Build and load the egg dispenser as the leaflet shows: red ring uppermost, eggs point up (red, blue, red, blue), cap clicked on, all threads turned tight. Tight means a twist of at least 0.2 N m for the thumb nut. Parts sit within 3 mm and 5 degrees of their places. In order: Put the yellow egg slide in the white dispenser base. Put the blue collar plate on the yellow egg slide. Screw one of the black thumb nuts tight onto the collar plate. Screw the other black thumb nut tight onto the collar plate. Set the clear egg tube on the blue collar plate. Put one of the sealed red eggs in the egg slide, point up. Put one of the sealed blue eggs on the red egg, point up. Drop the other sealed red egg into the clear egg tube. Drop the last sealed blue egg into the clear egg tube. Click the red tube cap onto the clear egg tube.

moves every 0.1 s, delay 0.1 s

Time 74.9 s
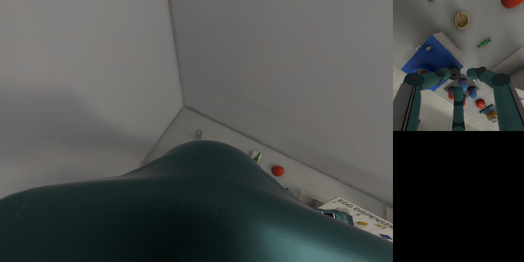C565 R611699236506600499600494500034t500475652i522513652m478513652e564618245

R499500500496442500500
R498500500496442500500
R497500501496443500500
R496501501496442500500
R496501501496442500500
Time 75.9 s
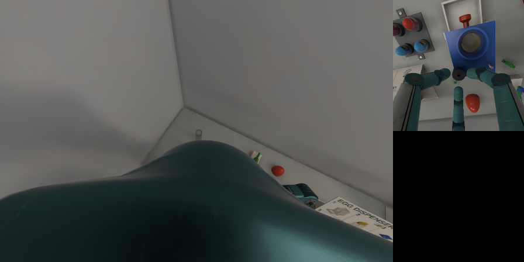C565 R610699237504600499450503587034t500475652i522513652m478513652e531639251

R500510499497450499500t500505500i496498500m504498500
R500512499498461499500
R500510500499476499500t500505500i496498500m504497500
R500506500500490499500t500505500i496498500m504497500
Ri501500500m504497500
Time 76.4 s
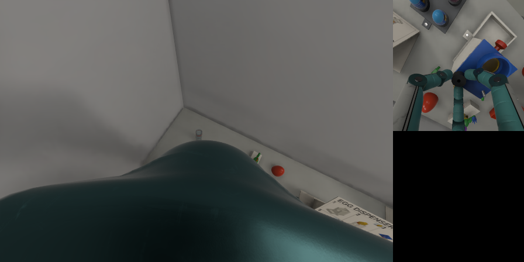C565 R610703236506600498406506534025t500480652i518510652m482511653e525641249

R499502501501500500500t500507497i490494496m510494495
Rt500514492i481489489m520489488
Rt500519489i475486484m524486483
R499502500
R499502500501512500500i475486484m524486484
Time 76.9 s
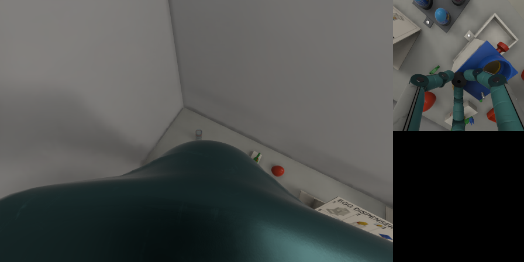C565 R610703236506600498406506533020t500482652i517510651m484509652e524641249

R499502501502530500500i476486485
R499502501504545500500t500518490
R499502501504552499500
R499502501503554498500
R499502501503556498500
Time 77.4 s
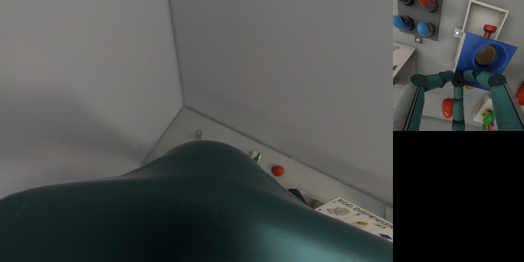C564 R610703236504600499436504577020t500482652i516509651m484509652e530639251

R500501501503556499500
R500501501503556500500
R500501501503555500500
R500501501503555500500
R501501501503555500500
